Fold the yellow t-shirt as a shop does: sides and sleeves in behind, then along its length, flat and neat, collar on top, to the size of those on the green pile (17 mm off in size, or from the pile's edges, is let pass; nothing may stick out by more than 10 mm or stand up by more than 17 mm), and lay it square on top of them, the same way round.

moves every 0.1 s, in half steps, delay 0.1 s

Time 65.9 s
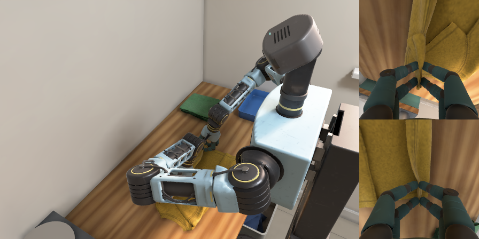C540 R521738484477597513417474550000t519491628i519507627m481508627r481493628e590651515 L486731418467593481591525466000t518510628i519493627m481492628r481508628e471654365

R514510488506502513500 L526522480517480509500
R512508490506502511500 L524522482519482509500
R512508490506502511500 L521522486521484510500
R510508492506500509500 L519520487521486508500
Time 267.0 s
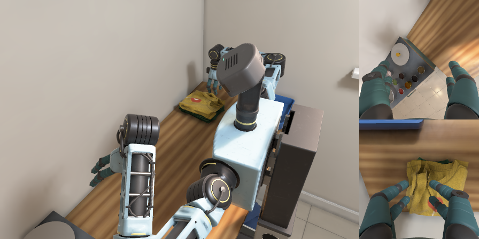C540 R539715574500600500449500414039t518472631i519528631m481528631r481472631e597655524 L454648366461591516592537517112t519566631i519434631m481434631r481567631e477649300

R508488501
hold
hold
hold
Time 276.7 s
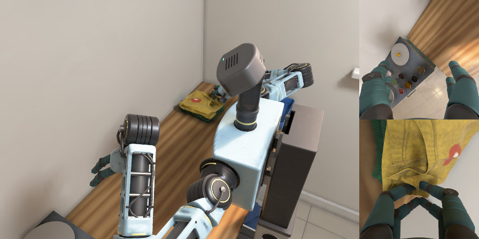C540 R542729576456573553424439521000t518490627i519506627m481505626r481496626e620657505 L454648366461591516591537517112t519566631i519434631m481434631r481567631e477649300

R502486498
R504484499
R504484499
R506484499e503500494
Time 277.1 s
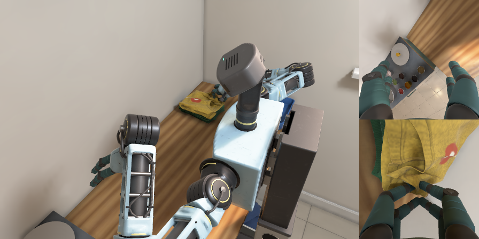C540 R542727576456573553424438521000t518490627i519506627m481505626r481496626e621656504 L454648366461591516591537517112t519566631i519434631m481434631r481567631e477649300

R506484501e503500494
R508484503e503498494
R509484506
R513486508
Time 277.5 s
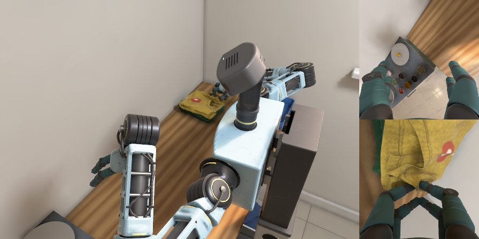C540 R543724576456573553424438521000t518490627i519506627m481505626r481496626e622655503 L454648366461591516591537517112t519566631i519434631m481434631r481567631e477649300

R514488513
R516490515
R516494515
R514498513
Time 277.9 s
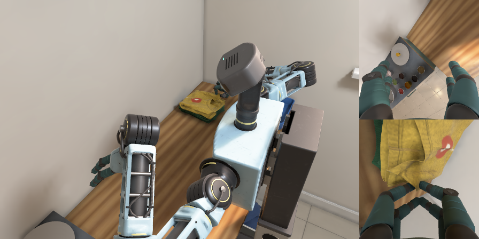C540 R545723579456573553424438521000t518490627i519506627m481505626r481496626e622654502 L454648366461591516591537517112t519566631i519434631m481434631r481567631e477649300

R514500513
R512502512
R512502510
R510502510
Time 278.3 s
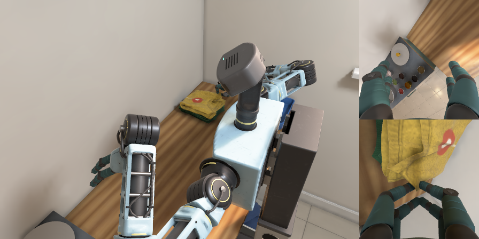C540 R547723581456572553424438521000t518490627i519506627m481505626r481496626e622653503 L454648366461591516591537517112t519566631i519434631m481434631r481567631e477649300

R510504510
R509504508
R507504507
hold
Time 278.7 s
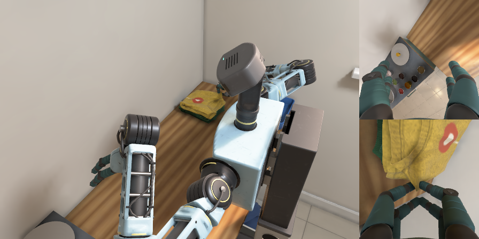C540 R549724583456572553424438521000t518490627i519506627m481505626r481496626e621652503 L454648366461591516591537517112t519566631i519434631m481434631r481567631e477649300

hold
hold
R500500498
hold
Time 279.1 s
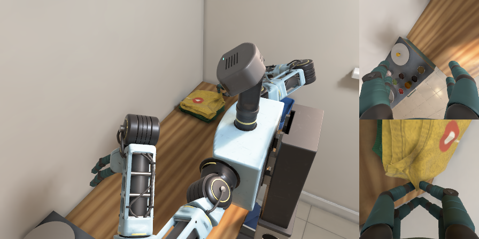C540 R549724583456572553424438521000t518490627i519506627m481505626r481496626e621652503 L454648366461591516591537517112t519566631i519434631m481434631r481567631e477649300

hold
hold
hold
hold
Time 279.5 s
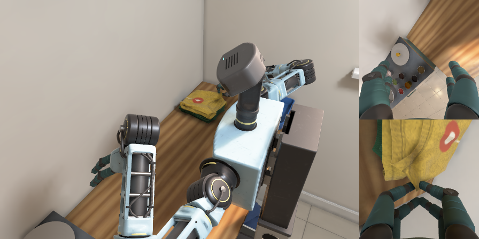C540 R549724583456572553424438521000t518490627i519506627m481505626r481496626e621652503 L454648366461591516591537517112t519566631i519434631m481434631r481567631e477649300

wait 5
R499502496
R497504493
R496508489498500500500
R496510489
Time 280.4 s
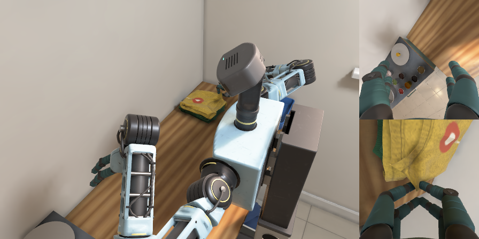C540 R549725583456573553424438521000t518490627i519506627m481505626r481496626e621652503 L454648366461591516591537517112t519566631i519434631m481434631r481567631e477649300

R496514489
R496516491
R497516493
R499516496
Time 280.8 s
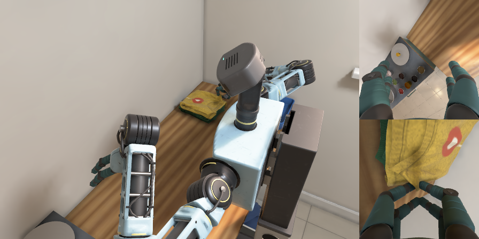C540 R548727581456573552424439521000t518490627i519506627m481505626r481496626e621653504 L454648366461591516591537517112t519566631i519434631m481434631r481567631e477649300

R499516496
R501514496
R500508498
R500504498
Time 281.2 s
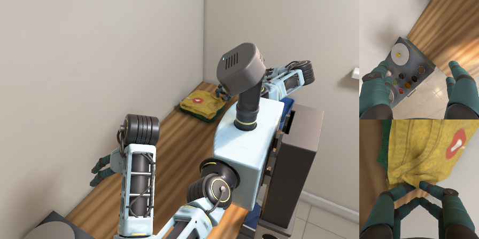C540 R548730581456573552424439521000t518490627i519506627m481505626r481496626e620654505 L454648366461591516591537517112t519566631i519434631m481434631r481567631e477649300

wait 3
R500500498
R500502500
R500504500
R500504500
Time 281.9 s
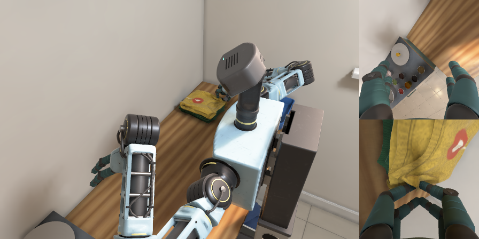C540 R548730580456573552424439522000t518490627i519506627m481505626r481496626e620654505 L454648366461591516591537517112t519566631i519434631m481434631r481567631e477649300

R500504498
R500504498
R500504498
R500506498
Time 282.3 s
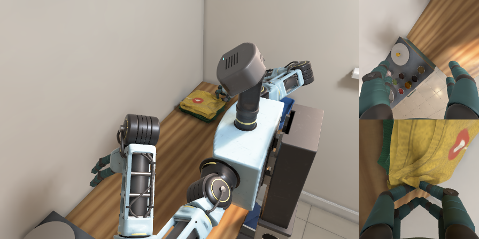C540 R548731581456573552424439522000t518490627i519506627m481505626r481496626e620655505 L454648366461591516591537517112t519566631i519434631m481434631r481567631e477649300

R502506498
R502506500
hold
R500502500t500524486
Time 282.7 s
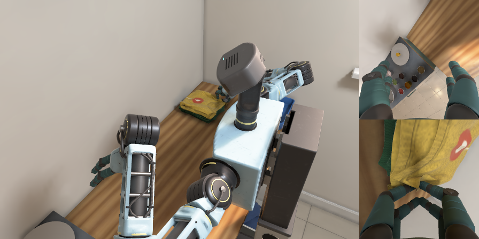C540 R548732580456573552424439521000t518490627i519506627m481505626r481496626e620655505 L454648366461591516591537517112t519566631i519434631m481434631r481567631e477649300

R500500500
hold
Rr500531475
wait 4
R500498498
hold
R497498493
R496500491
R494500489
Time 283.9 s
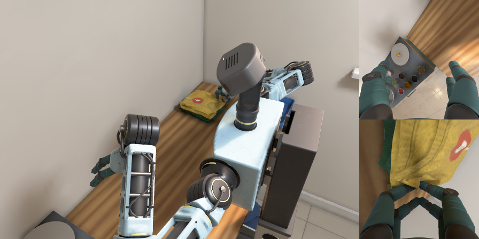C540 R547732580456573552424439522000t518490628i519506627m481505626r481496626e620655505 L454648366461591516591537517112t519566631i519434631m481434631r481567631e477649300

R494500487
R494498487
R494498487
R492500486
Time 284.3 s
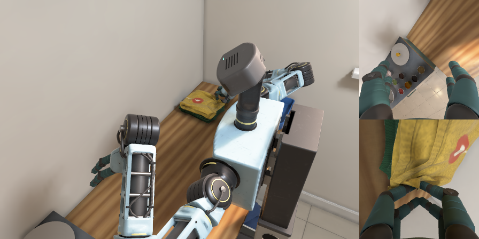C540 R546732578456573552424439522000t518490628i519506627m481505626r481496626e620656504 L454648366461591516591537517112t519566631i519434631m481434631r481567631e477649300

R494500489
R494500489
R494498487
R494498487
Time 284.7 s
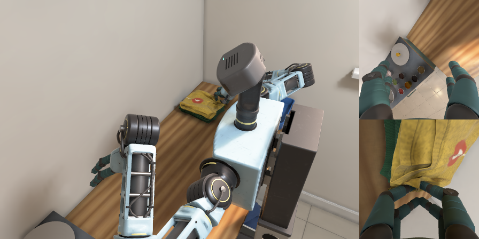C540 R545732577456573552424439521000t518490628i519506627m481505626r481496626e621656504 L454648366461591516591537517112t519566631i519434631m481434631r481567631e477649300

R494498489
hold
hold
R501500496
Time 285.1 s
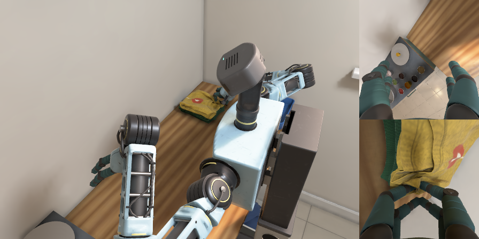C540 R544732575456573552424439522000t518490628i519506627m481505626r481496626e621657503 L454648366461591516591537517112t519566631i519434631m481434631r481567631e477649300

hold
R500500498
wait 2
R500500498
R499500496
R497500493
R496500491
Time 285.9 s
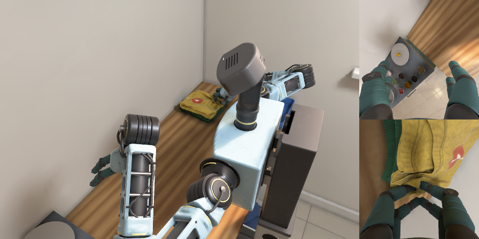C540 R544732574456573552424439521000t518490628i519506627m481505626r481496626e621657503 L454648366461591516591537517112t519566631i519434631m481434631r481567631e477649300

R496500489
R494500489
R494498489
R494498489
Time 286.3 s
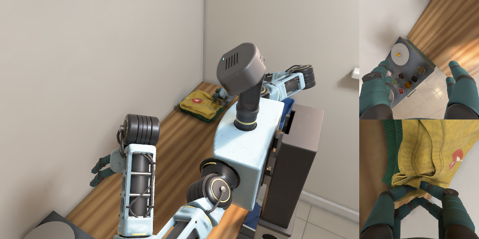C540 R543733573456573552424439522000t518490628i519506627m481505626r481496626e622658503 L454648366461591516591537517112t519566631i519434631m481434631r481567631e477649300

R494500489
R494500489
R494500489
R494500487
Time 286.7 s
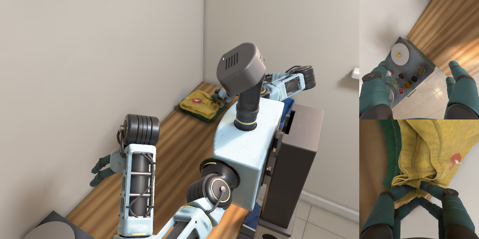C540 R542732571456573552424439522000t518490628i519506627m481505626r481496626e622659502 L454648366461591516591537517112t519566631i519434631m481434631r481567631e477649300

R494500487
hold
hold
hold
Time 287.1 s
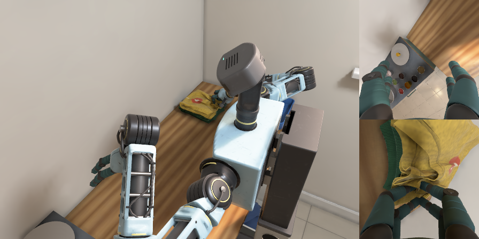C540 R541733569456573552424439522000t518490628i519506627m481505626r481496626e622659502 L454648366461591516591537517112t519566631i519434631m481434631r481567631e477649300

R500498498
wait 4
R500496500
R500490498
R500486498
R498484498i500467474r500531476
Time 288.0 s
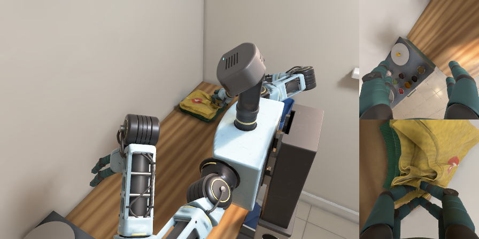C540 R541732569456573552424439522000t518490628i519506627m481505626r481496626e622659502 L454648366461591516591537517112t519566631i519434631m481434631r481567631e477649300

R498486500t500517491i500475484m500477485r500522485
R496490499t500504500i500494498m500496499r500503499
R496494501t500493503i500510503m500511504r500488504
R496496501t500491503i500513504m500512504r500486504
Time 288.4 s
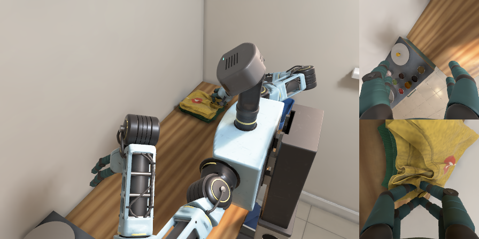C540 R541730569456573552424439521001t518490628i519507628m481507627r481495627e623658501 L454648366461591516591537517112t519566631i519434631m481434631r481567631e477649300

R498496502t500490503i500514504
R498496502t500496501i500507502r500493502
hold
Ri500499500
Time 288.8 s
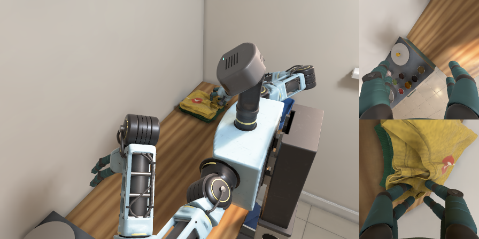C540 R540729569456573552424439522022t518481631i519519631m481517631r481483631e622658502 L454648366461591516591537517112t519566631i519434631m481434631r481567631e477649300

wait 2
R505498497
R511498494
R516498491e509504483
R516498491e511502484
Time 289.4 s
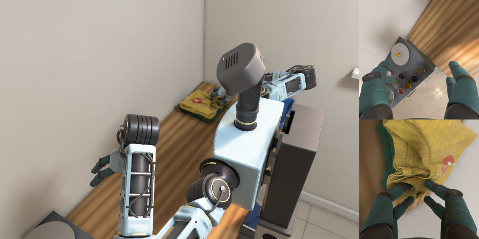C540 R541729569456573552424439522020t518481631i519518631m481518631r481482631e623658501 L454648366461591516591537517112t519566631i519434631m481434631r481567631e477649300

R516498491
R516498491
R516498491
R516496493
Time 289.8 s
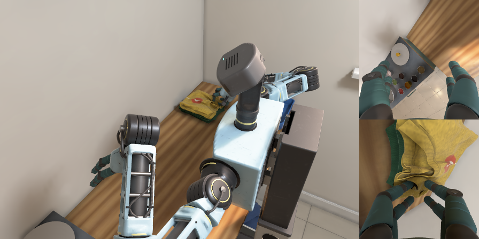C540 R544729568456573552424439521020t518481631i519518631m481518631r481482631e624657499 L454648366461591516591537517112t519566631i519434631m481434631r481567631e477649300

R515496495
R515494497500500498500
R513492498499494496500
R512486500499486494500
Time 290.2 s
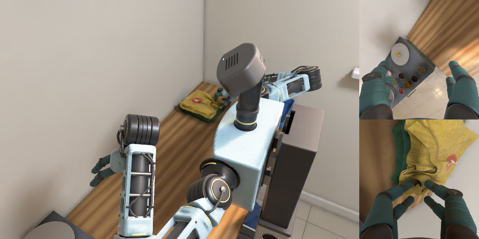C540 R546728567456573552424439521020t518481631i519518631m481518631r481482631e626656497 L454648366461591516591537517112t519566631i519434631m481434631r481567631e477649300

R514480503497480493500
R513472506497478491500
R513468508497476491500
R512466510497476491500e489462504
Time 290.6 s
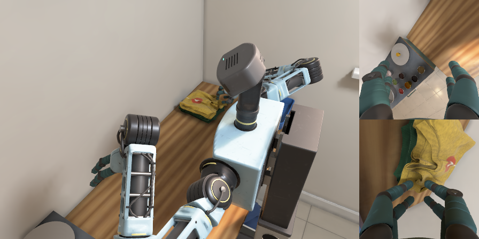C540 R548725567454576546419443514020t518481631i519518631m481518631r481482631e624647498 L454648366461591516591537517112t519566631i519434631m481434631r481567631e477649300

R512468512497476491500
R510472512497476491500
R508482510497474491500
R506490509496472489500t500494500i500506500m500507500r500494500
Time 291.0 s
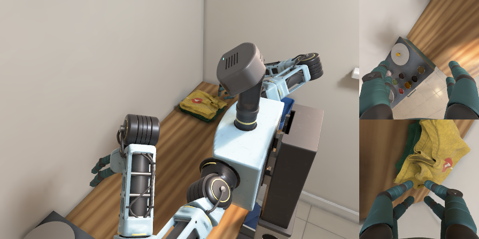C540 R550720569452579538415448503020t518481631i519518631m481518631r481482631e623643498 L454648366461591516591537517112t519566631i519434631m481434631r481567631e477649300

R504496509496470489500t500490500i500511500m500511500r500489500
R503496509496468489500
R503496509496468489500t500494500
R503496507496468489500m500503500
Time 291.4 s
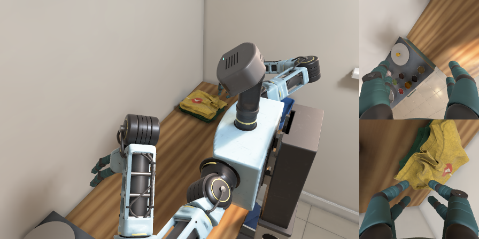C540 R551719571452583527412453489038t518472631i519527631m481527631r481473631e623647499 L454648366461591516591537517112t519566631i519434631m481434631r481567631e477649300

R503498507496470487500
R503498509496470487500
R503498509496470487500
R503498509496470489500
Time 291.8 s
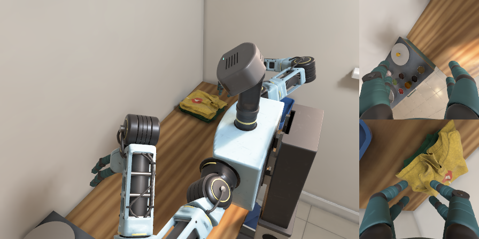C540 R551719572454587517413459474042t518471631i519529631m481529631r481471631e621649503 L454648366461591516591537517112t519566631i519434631m481434631r481567631e477649300

R503498509496470489500
R503498509496470489500
R503498509498470487500
R501498508498470487500
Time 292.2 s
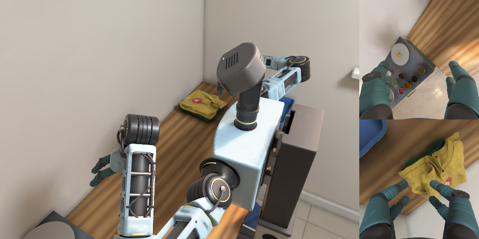C540 R552719573458590506416463459042t518471631i519529631m481529631r481471631e617651508 L454648366461591516591537517112t519566631i519434631m481434631r481567631e477649300

R499498508498470489500
R499498506496472489500
R499498506496472489500
R499498508496472489500
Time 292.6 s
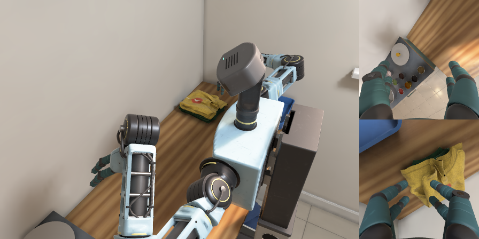C540 R552718575463593498422468446042t518471631i519529631m481529631r481471631e613652512 L454648366461591516591537517112t519566631i519434631m481434631r481567631e477649300

R497498508498472489500
R497500508498474489500
R497498506498474489500
R497498506498476489500
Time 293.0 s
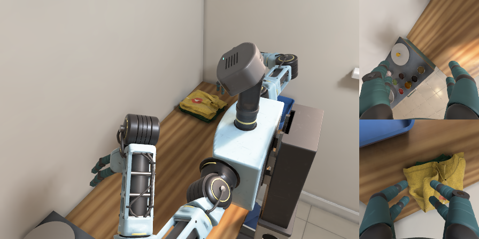C540 R551719576470595490430471434042t518471631i519529631m481529631r481471631e608653517 L454648366461591516591537517112t519566631i519434631m481434631r481567631e477649300

R497498506498476489500
R495498505497478491500
R495498505497478491500
R495500505497478491500
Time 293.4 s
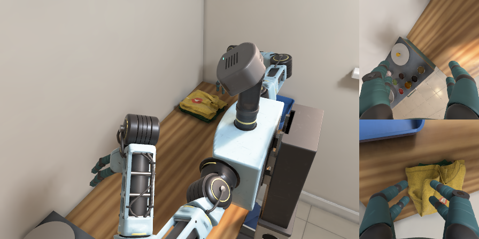C540 R551718577477596485439474425042t518471631i519529631m481529631r481471631e604654520 L454648366461591516591537517112t519566631i519434631m481434631r481567631e477649300

R495498503497480491500
R495498503497480491500
R493498503497482493500
R493500503499484494500
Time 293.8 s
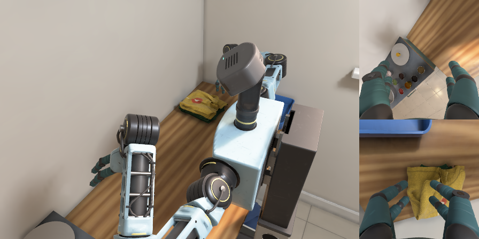C540 R550718578484597481447475419042t518471631i519529631m481529631r481471631e599655523 L454648366461591516591537517112t519566631i519434631m481434631r481567631e477649300

R498498502499488496500
hold
hold
hold
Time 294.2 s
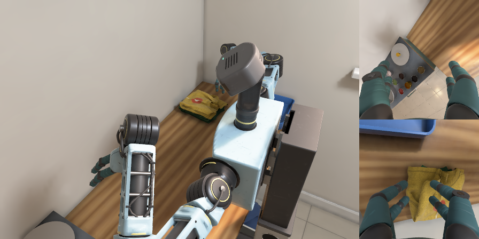C540 R549718579488597479452475416042t518471631i519529631m481529631r481471631e596656525 L454648366461591516592537517112t519566631i519434631m481434631r481567631e477649300

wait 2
R500502500t500498500i500502500m500503500r500498500
R499506504498500502500
R499510506m500502500
R498514510495500503500
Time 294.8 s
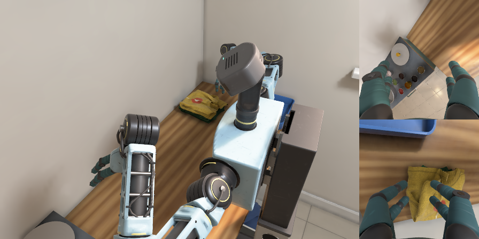C540 R549719579487597479452475416044t518470631i519530631m481530631r481470631e595656525 L454648366461591516592537517112t519566631i519434631m481434631r481567631e477649300

R498518512493502503500
R497520514493502505500
R497520514493500505500
R497520514493500505500
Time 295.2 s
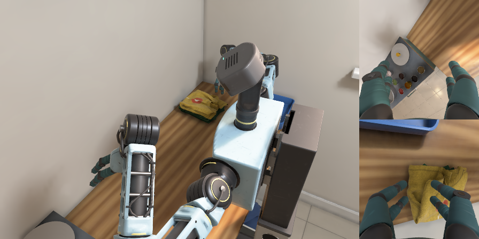C540 R549722581485596475452471417045t518469631i519530631m481531631r481469631e591658527 L454648366461591516592537517112t519566631i519434631m481434631r481567631e477649300

R497522514493500505500
R497522514493500505500
R497520514493500505500
R498516512493500503500
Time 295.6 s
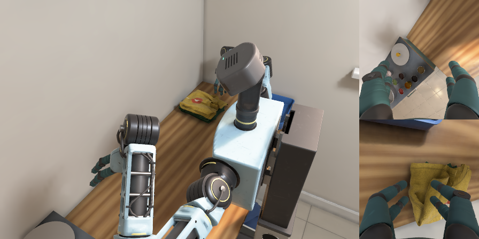C540 R548726584482594470453466419045t518469631i519530631m481531631r481469631e584661529 L454648366461591516591537517112t519566631i519434631m481434631r481567631e477649300

R499514508
R499510506498500502500
R500506502498500502500
hold
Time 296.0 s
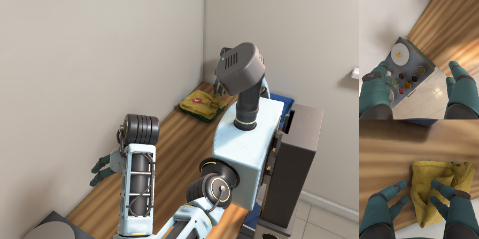C540 R548729586481592467454462420045t518469631i519530631m481531631r481469631e577664531 L454648366461591516592537517112t519566631i519434631m481434631r481567631e477649300

hold
hold
hold
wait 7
Re502502500 Le502500500
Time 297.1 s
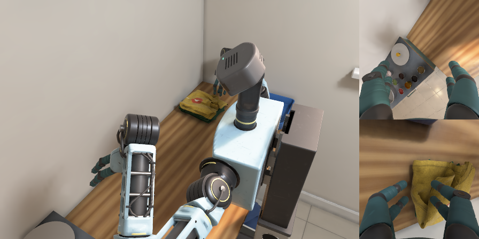C540 R547729586480592466454461420045t518469631i519530631m481531631r481469631e576664531 L454648366461591516591537517112t519566631i519434631m481434631r481567631e477649300

hold
Re502504500 Le504498499
Re502504500 Le504498499
R502498498
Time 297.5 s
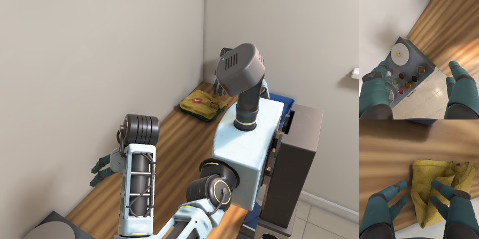C540 R547729586480592466454461420045t518469631i519530631m481531631r481469631e576664531 L454648366461591516592536517112t519566631i519434631m481434631r481567631e477649300

Re502504500 Le502500500
hold
hold
Re502506500 Le500500502
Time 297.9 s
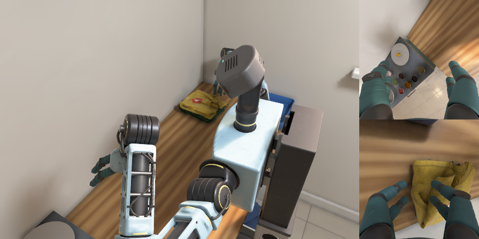C540 R548729586480592466454461420045t518469631i519530631m481531631r481469631e576665531 L454648366461591516592537517112t519566631i519434631m481434631r481567631e478648299

hold
hold
Re502506500 Le502500500
hold
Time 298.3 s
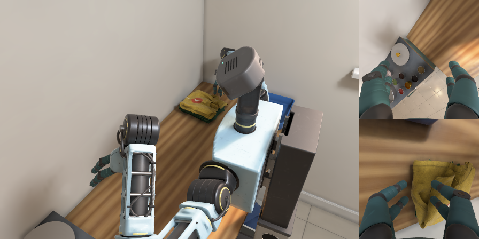C540 R548729586481592466454461420045t518469631i519530631m481531631r481469631e577666531 L454648366461591516592536517112t519566631i519434631m481434631r481567631e478649300

hold
Re502506500 Le502500502
hold
hold
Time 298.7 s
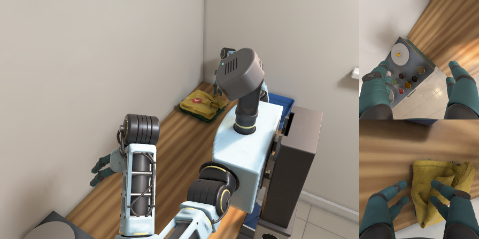C540 R548729586480592466454461420045t518469631i519530631m481531631r481469631e577667531 L454648366461591516592536517112t519566631i519434631m481434631r481567631e478649300

hold
Re502508500 Le502500500
hold
hold
